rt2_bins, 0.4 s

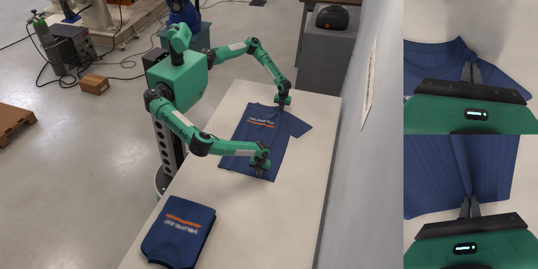R 652 -87 15, 1 0 -100, 98 19 1, 5. L 514 517 14, 1 0 -100, 98 19 1, 4. Base. Camera 1110 -1150 1429, -46 57 -69, 81 58 -7

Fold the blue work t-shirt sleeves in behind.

0 126 127 137 128 128 128 241 126 128 137 128 128 128 243 128 128 128
